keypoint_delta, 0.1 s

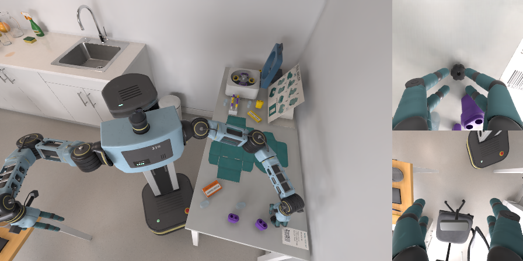R -619 822 172, 0 100 0, 100 0 -3, 112, tips 19 -66 131, 19 66 131, -19 66 131, -19 -66 131. L 401 1048 247, 0 100 -1, 2 -1 -100, 26, tips 19 20 130, 19 -23 131, -19 -23 131, -19 23 131. Base. Camera 1094, -1 79 61, 100 1 0

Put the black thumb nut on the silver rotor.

R500500500t500500500i500500500m500500500r500500500 L503526498500500506501499496t500504501i500500501m500501501r500500501
